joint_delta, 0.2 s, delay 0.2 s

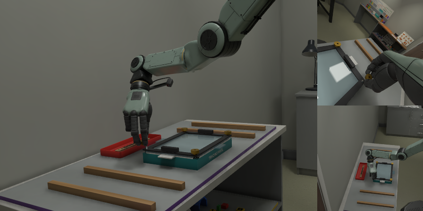R joints 33 40 44 32 -104 -121, 589 -212 94, 0 0 -100, 0 100 0, 15, tips 20 39 148, 31 73 150, 8 73 150, -13 52 67. Torso joints 747. Base. Camera 274 880 370, 23 -96 -15, -97 -22 -6

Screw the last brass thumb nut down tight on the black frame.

R495522455474494447486t501517495i498491497m500491497r500500500 B500500500
